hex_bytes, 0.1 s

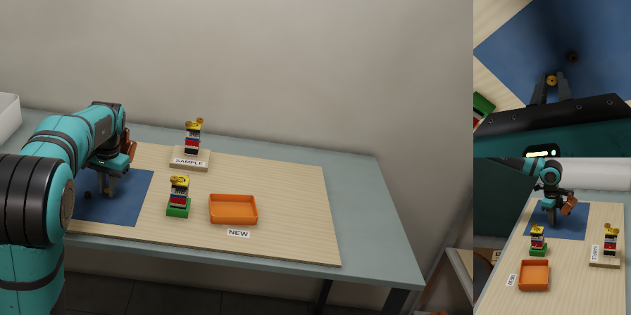R -252 798 1020, 0 100 -1, -95 0 32, 20. Camera 1652, 7 53 84, 99 -13 0

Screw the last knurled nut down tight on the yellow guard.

7F1790724803801688FFF
